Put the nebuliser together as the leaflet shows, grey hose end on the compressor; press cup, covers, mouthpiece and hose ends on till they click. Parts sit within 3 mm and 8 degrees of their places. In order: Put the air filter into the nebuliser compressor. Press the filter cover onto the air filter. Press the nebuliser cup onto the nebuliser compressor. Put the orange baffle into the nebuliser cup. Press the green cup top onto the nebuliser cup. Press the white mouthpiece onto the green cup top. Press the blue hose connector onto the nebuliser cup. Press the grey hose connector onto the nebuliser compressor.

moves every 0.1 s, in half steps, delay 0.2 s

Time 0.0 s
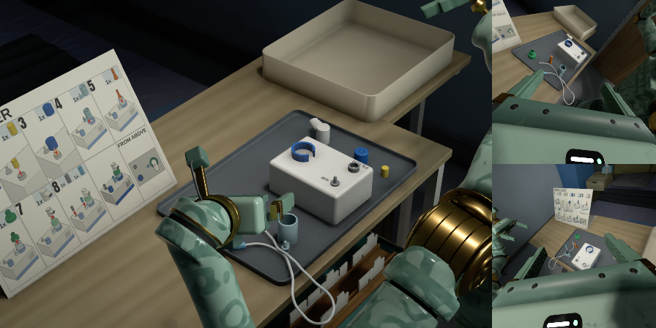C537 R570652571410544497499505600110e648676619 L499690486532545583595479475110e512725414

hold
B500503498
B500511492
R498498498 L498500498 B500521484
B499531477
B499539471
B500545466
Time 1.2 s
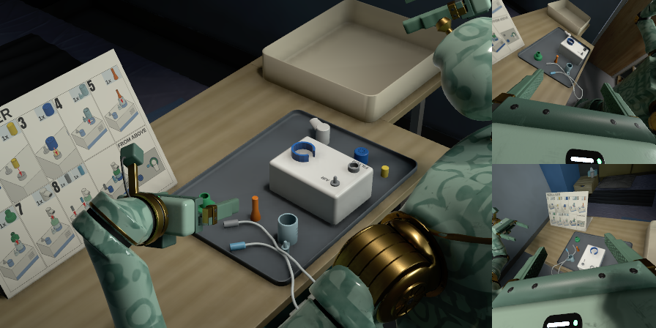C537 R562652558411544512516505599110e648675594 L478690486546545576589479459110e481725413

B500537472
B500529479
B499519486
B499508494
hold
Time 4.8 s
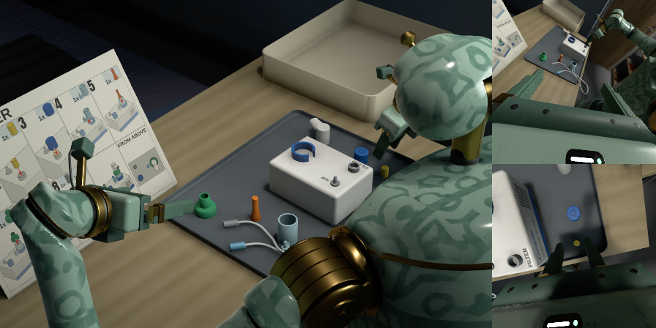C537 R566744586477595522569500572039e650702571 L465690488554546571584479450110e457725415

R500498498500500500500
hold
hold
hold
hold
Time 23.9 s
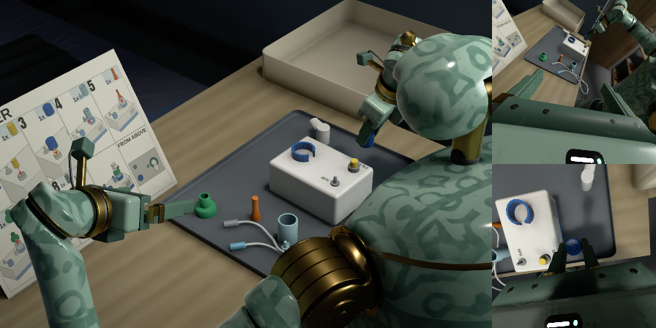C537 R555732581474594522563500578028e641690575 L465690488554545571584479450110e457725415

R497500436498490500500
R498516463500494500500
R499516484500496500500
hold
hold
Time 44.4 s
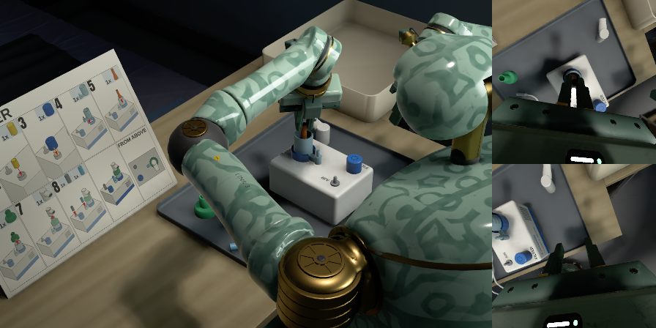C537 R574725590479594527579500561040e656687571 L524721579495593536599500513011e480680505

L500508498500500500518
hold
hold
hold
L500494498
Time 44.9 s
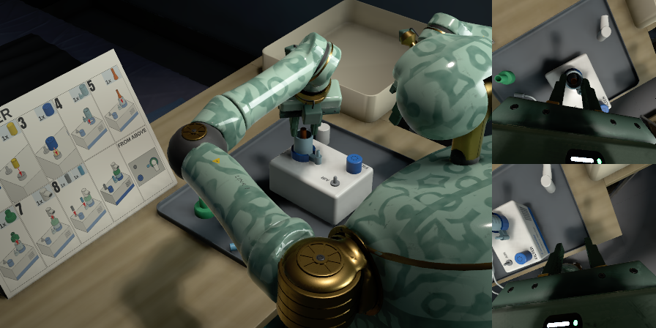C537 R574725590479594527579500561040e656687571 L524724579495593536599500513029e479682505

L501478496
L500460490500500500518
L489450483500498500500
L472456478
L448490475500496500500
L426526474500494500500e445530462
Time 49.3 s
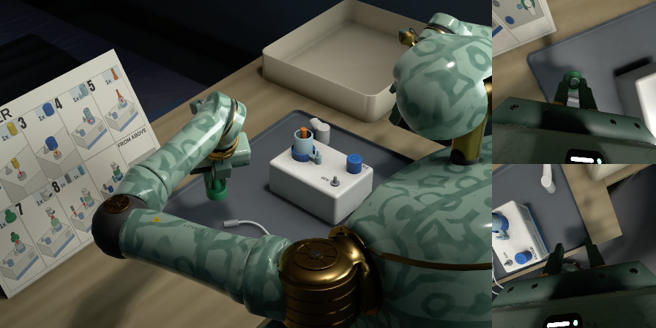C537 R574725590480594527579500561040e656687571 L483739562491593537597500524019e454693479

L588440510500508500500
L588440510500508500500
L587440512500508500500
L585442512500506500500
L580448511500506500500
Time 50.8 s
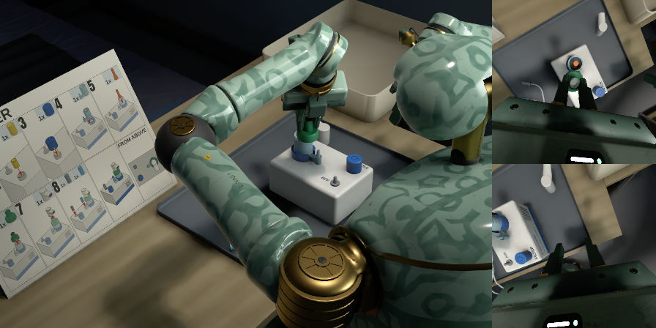C537 R574725590480594527579500561040e656687571 L525714571495593537599500513019e475676502

L498514530
L498522512
L500520502
L500514500
L500512498
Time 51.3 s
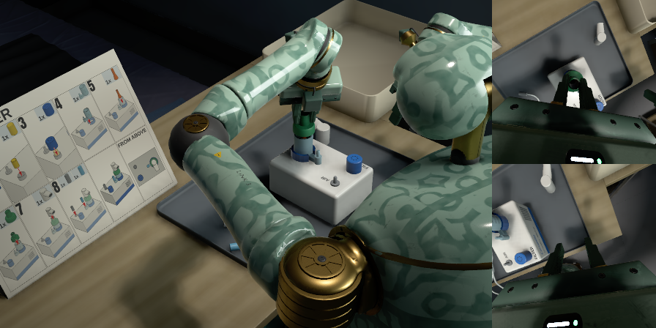C537 R574725590480594527579500561040e656687571 L524718580495593537599500513020e480678505

L500514498
hold
hold
hold
L500506498
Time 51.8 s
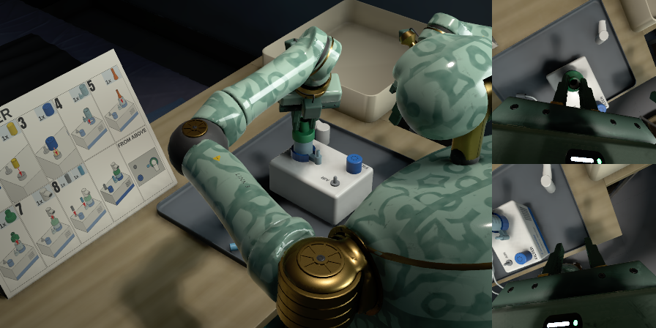C537 R574725590479594527579500561040e656687571 L524721580495593537599500513021e480680505

L500514498
L500516498
L500520498
L500522500
hold
hold
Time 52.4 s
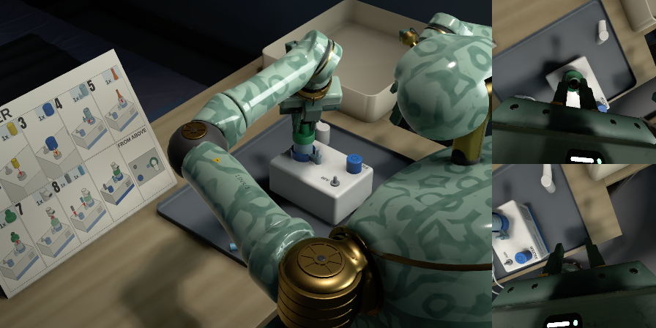C537 R574725590479594527579500561040e656687571 L524722579495592538599500513021e479681505

hold
L500508500
L500496500
L500494500
hold
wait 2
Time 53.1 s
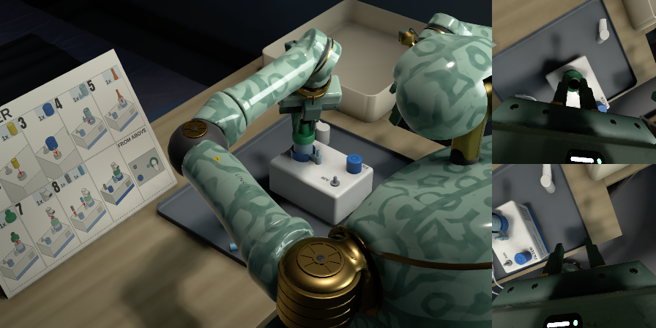C537 R574726590480594527579500561040e656687571 L524722580495593537599500513021e480681505

hold
L500494498502500500517
hold
hold
hold
R498502502500502500510 L501500496
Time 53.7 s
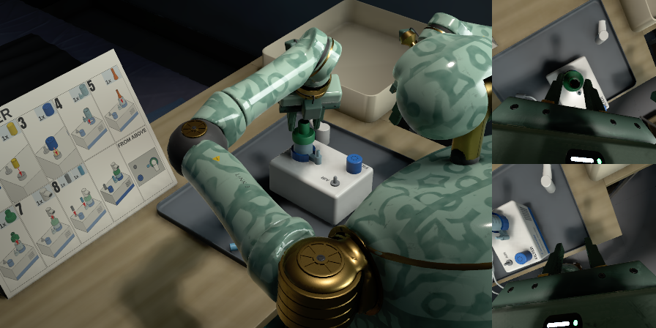C537 R574725590479594527579500561040e656687571 L524721580495593538599500513038e480680505

R483506511502504502500 L502488482
R466510524502506502500 L503472466
R447516538502510500500 L500464451
R434522549502514500500 L494466443498498500503e469484475
R427524554502514502500 L470478438498496500500e458494467
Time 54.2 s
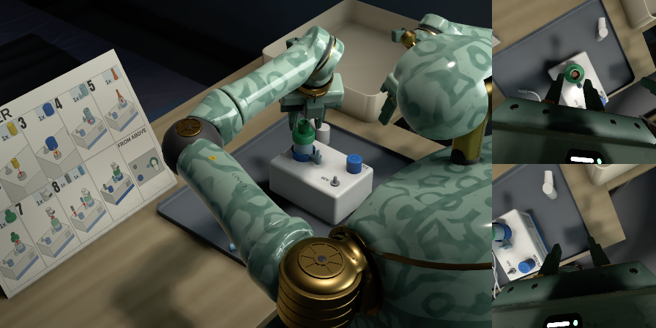C537 R569727594480594528581500558050e652688572 L525717575495592538599500513038e478678504

R425524556503514503500 L448492438498494500500
R425524554504516501500 L431508440496490499500
R425526554504516501500 L422518443496490499500
R430528553503514503500 L418520444496490499500
R437528546503512503500 L418520444498490500500
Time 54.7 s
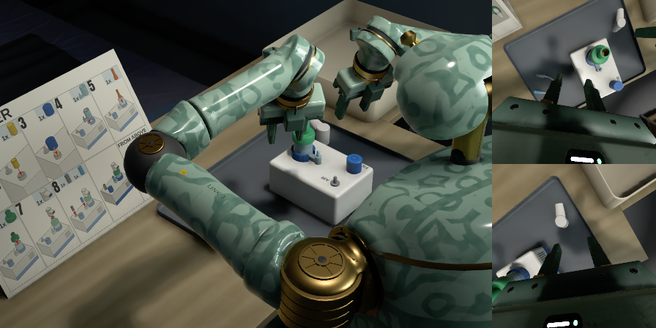C537 R549734609484593532589500546050e630691577 L512715559493593537598500518041e465677493

R459530530503508503500 L417520446498488500500
R481532514 L417520446496488499500
R495522505 L419520446496490501500
R500506500502500500500 L421520447498490502500
L423518447498490500500
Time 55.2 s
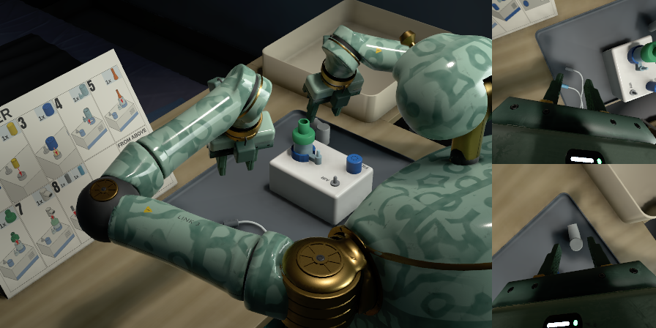C537 R537743618485593534592500539050e614695575 L490720544491593534596499528041e450681472

L429516450498490500500
L445514462498492500500
L461510473498494500500
L481504486
hold
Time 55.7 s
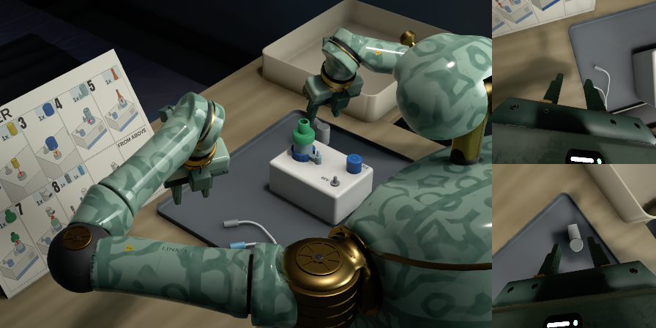C537 R537743618485592535592500539050e614696575 L471725531488594532593499536041e444685452

L500498500
hold
R500502500
R502518500
R502538500
R502544500502498500500
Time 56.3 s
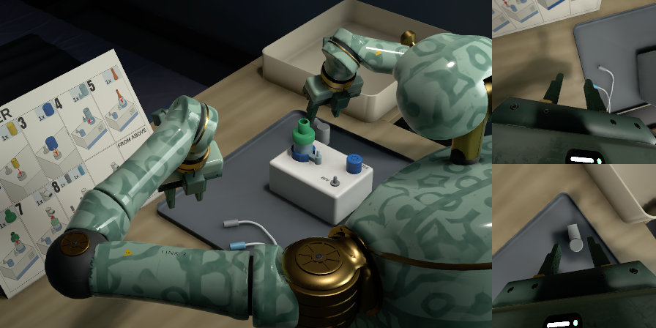C537 R537744618485592535592500539050e614696575 L469725530488594532593500537041e443685449

R502540500
R502526498
R500514498
R500506500
hold
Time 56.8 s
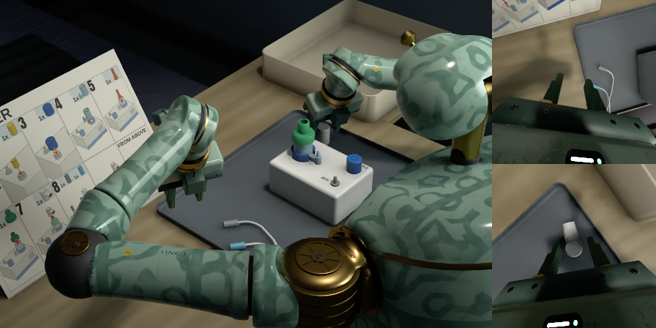C537 R538754618485592535592500540050e614701574 L469725531488594532593500537041e443685449

hold
R500498498500500500460
R500498498500500500460
R500498498500500500460
hold
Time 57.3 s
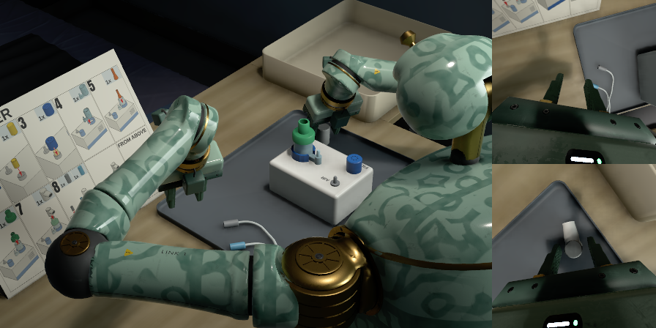C537 R538755618485592536592500540041e614702574 L469725531488594532593500537041e443685449

R502498500
hold
hold
hold
R497474497500502500500
R491450494500506500500
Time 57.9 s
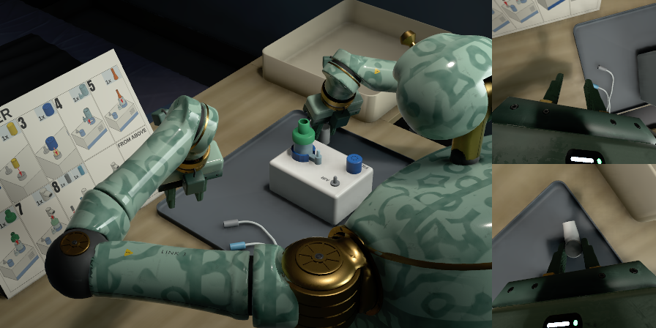C537 R538755618485592535592500540028e614702574 L469725531488594532593500537041e443685449

R473436484500516500500e469446502
R456432476500526500500e444440494
R447434472498534500500e428440485
R443438470500536500500e419442477
R445442468500536500500
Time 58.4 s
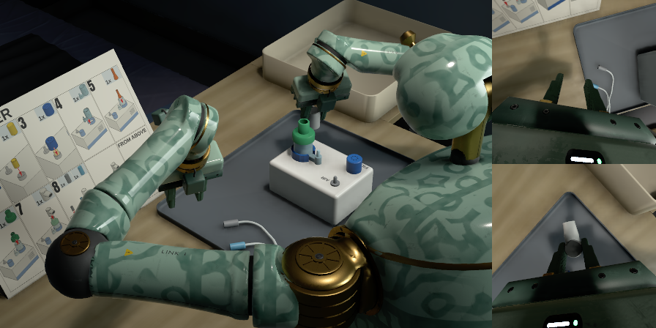C537 R530740615490592537597500526028e607692574 L469725531488594532593500537041e443685449

R452444465500536500500
R459448461500536500500
R468452456500536500500e439458459
R477456452500536500500
R486458448500536500500
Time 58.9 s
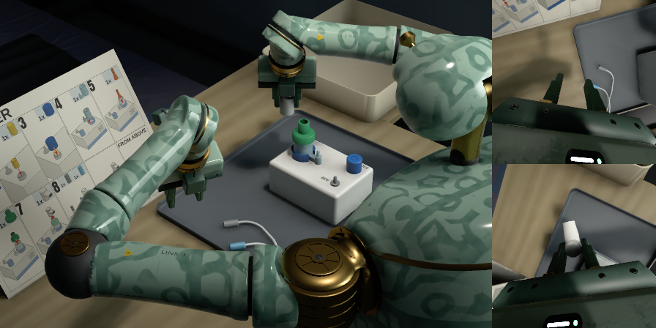C537 R517725605503593538600500491028e586679566 L469725531488594532593500537041e443685450

R498464442500536498500
R507468438500534498500
R514472433500534500500
R521474431500536500500
R523476431498536500500
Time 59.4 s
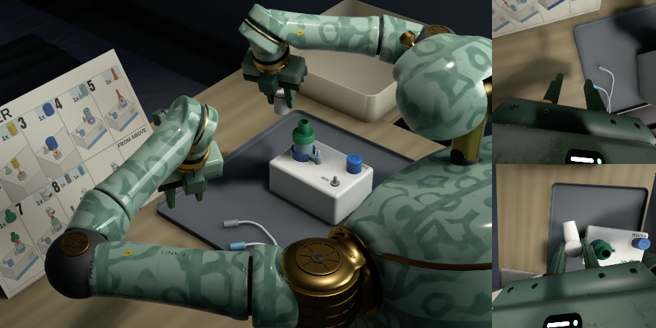C537 R515715590516592535591500458028e577670558 L469725531488594532593500537041e443685450

R520480437498534500500e502468488
R514496454498524500500
R510514471498514500500
R507516487498506500500
R503504497
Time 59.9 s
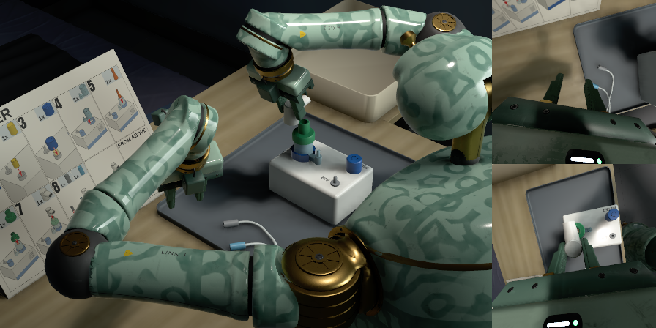C537 R519712574525592529575501434028e578663556 L469725530488594532593500537041e443685449

hold
hold
R515500515
R528500531
R528502531
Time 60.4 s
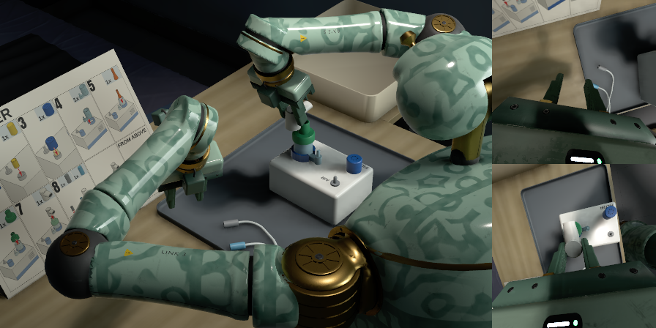C537 R520713574526592528574500433028e578664556 L469725530488594532593500537041e443685449

R520504521
R510506510
R503508503
R502512500
R502514500
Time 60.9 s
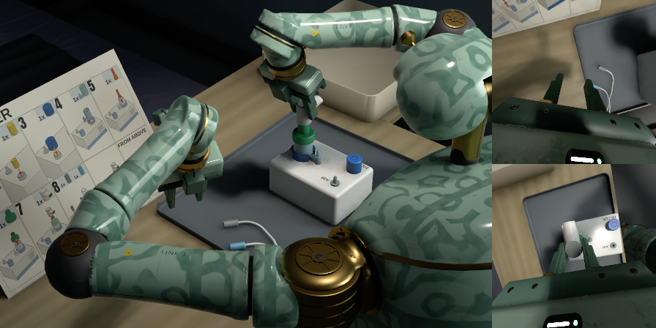C537 R525714580526592528574500433028e584665560 L469725531488594532593500537041e443685449

hold
R502506498
hold
hold
hold
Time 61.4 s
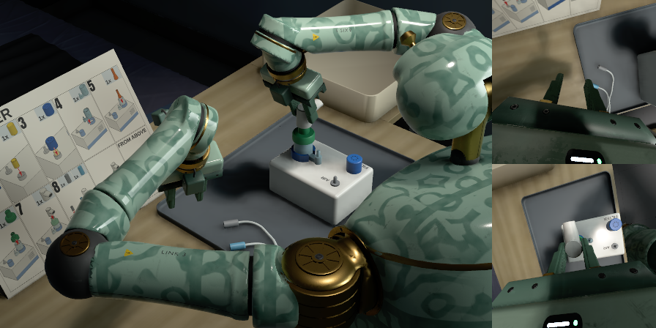C537 R525717580525592529574501433028e584666561 L469725530488594532593500537041e443685449

R500508498
R500516498
R502522498
R502526498
R502522498
R502518498
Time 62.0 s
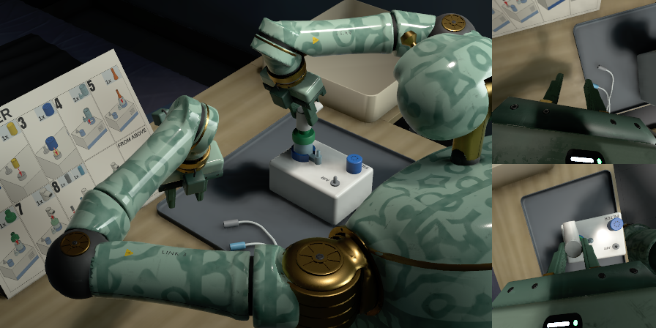C537 R525718580525592529574501433028e584667561 L470725530488594532593500537041e443685449

hold
hold
R502506498
R502496498
R502494498
hold
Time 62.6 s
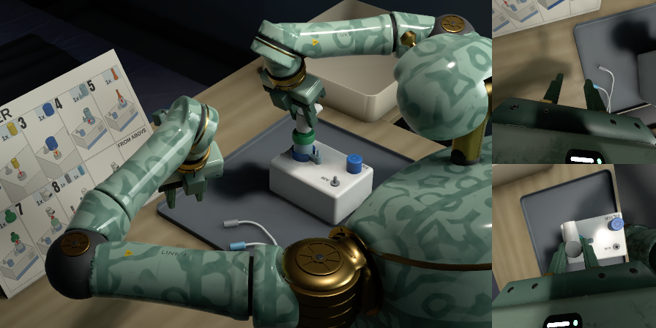C537 R525719580526592529574500433028e584668561 L469726531488594532593500537041e443685449

hold
hold
R500494498500500500518
hold
hold
hold
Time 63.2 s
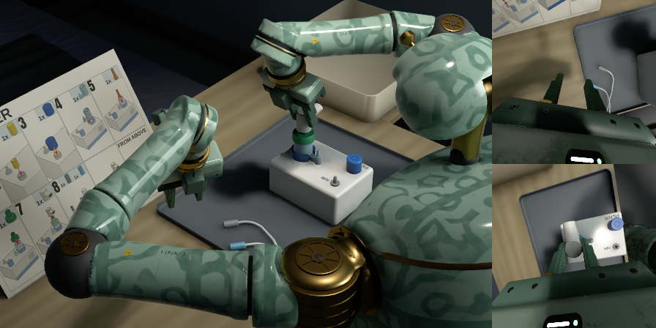C537 R525719580525593528574500433030e584667562 L469725531488594532593500537041e443685449

R500498498
R497476495
R492452490
R489434483500496498500
R490430479498490498482
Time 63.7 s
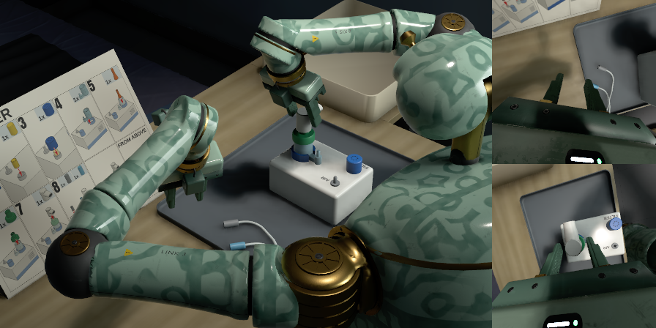C537 R525716579526593528574500433046e583666561 L469725531488594532593500537041e443685449

R492444478495474495500
R495464474490458492500
R499486475488450489500
R503500478488448489500
R505506478486446491500
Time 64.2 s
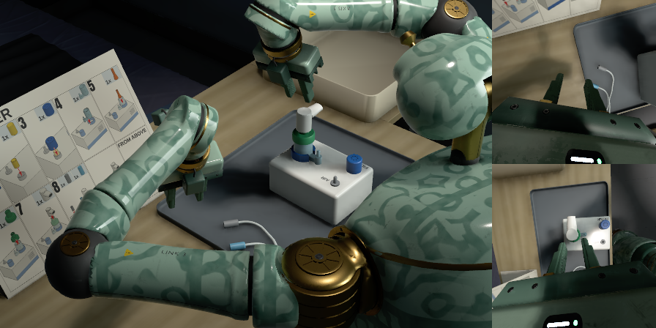C537 R522701574524593529586494449028e582655555 L469725531488594532593500537041e443685449

R505506478486444491500e514502513
R503508474484438488500e512502511
R504510470483430486500e514500509
R505510468483426486500e514500509
R505510468483424486500e510502508
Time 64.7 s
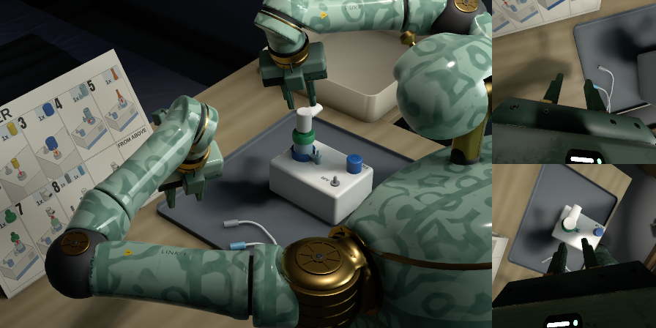C537 R523702568518594528598481502028e585654557 L469725531488594532593500537041e443685449

R505508468481424486500
R507508469481424484500
R507508469483424486500
R507510467483426486500
R507510467481426486500
